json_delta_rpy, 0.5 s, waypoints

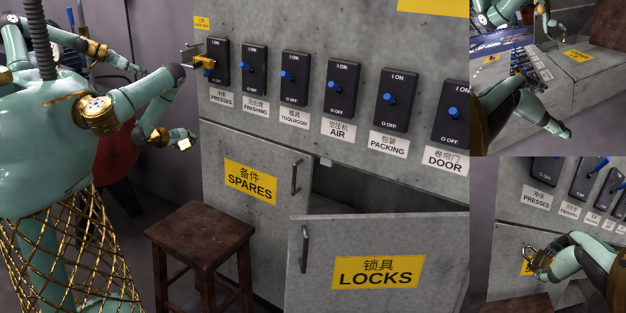R 398 -121 860, 55 26 -79, 75 -56 35, 34, tips 12 15 105, 18 62 105, 3 62 105. L 454 166 1041, 82 0 -57, 0 100 0, 81, tips 13 10 103, 18 -89 104, 3 -90 105. Camera -468 -1043 1498, 68 55 -48, 63 -78 -1

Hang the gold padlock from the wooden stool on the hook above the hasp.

{"right": {"position": {"x": 6.2, "y": 22.4, "z": 101.8}, "rotation": {"roll": 14.8, "pitch": -0.8, "yaw": -31.2}, "grip": 0.24, "thumb": {"thumb_x": 2.9, "thumb_y": 25.0, "thumb_z": -7.0}, "index": {"index_x": -0.7, "index_y": -16.6, "index_z": -4.2}, "middle": {"middle_x": 0.4, "middle_y": -9.5, "middle_z": -2.5}}, "left": {"position": {"x": 0.0, "y": 0.1, "z": 0.1}, "thumb": {"thumb_x": -0.2, "thumb_y": -0.6, "thumb_z": -0.1}, "index": {"index_x": 0.0, "index_y": 0.1, "index_z": 0.0}, "middle": {"middle_x": 0.0, "middle_y": 0.1, "middle_z": 0.0}}}
